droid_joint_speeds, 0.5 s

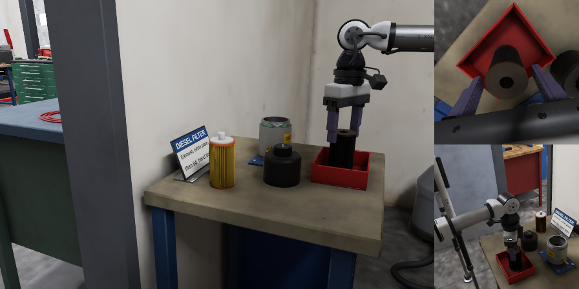R joints 19 90 -88 106 -89 92 -144, 643 272 102, -1 0 -100, -78 63 1, 74. Torso joints 655. Base. Camera -194 339 324, 92 27 -30, 28 -96 -1

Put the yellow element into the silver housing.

[-0.17, 0.20, 0.22, -0.09, 0.24, 0.16, 0.10, 0.29, 0.000, 0.000, 0.000, 0.000]
